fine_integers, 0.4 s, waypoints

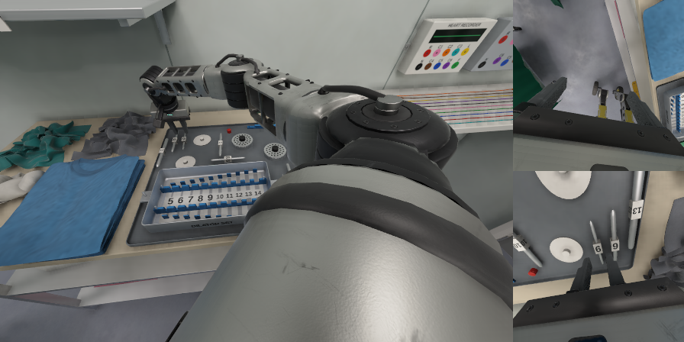R 615 -422 63, 18 -21 -96, 77 64 0, 27. L 492 254 256, 0 0 -100, 0 -100 0, 110. Base. Head -60 48. Camera 79 -68 468, 34 -58 -74, -87 -50 0
61505,-42196,6296,12215,26110,-1696,2679,49182,25432,25608,31410,26,5,11000,0,0,0,-10473,8362

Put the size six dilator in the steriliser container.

61554,-42027,2320,12205,26106,-1695,2679,49181,25427,25601,31411,23,2,11000,3,6,3,-10467,8362
